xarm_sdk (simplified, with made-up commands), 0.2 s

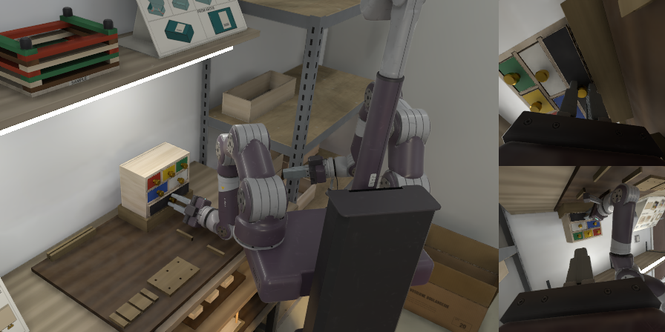R 421 0 211, 26 93 -26, -96 28 1, 0. L 484 358 87, 73 68 -1, -40 42 -82, 19. Base. Camera -866 490 1042, 83 -23 -51, -22 -97 8
right.set_servo_cartesian([421.1, 0.1, 210.9, 176.9, 75.1, -109.1])
right.set_gripper_position(0)
left.set_servo_cartesian([483.7, 358.2, 86.8, -90.6, 35.2, -47.3])
left.set_gripper_position(174)
base.move(0.0, 0.0, 0.0)

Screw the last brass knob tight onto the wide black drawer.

right.set_servo_cartesian([421.0, 0.0, 211.0, 176.9, 75.1, -109.0])
right.set_gripper_position(4)
left.set_servo_cartesian([483.7, 358.3, 86.8, -90.3, 24.1, -47.2])
left.set_gripper_position(274)
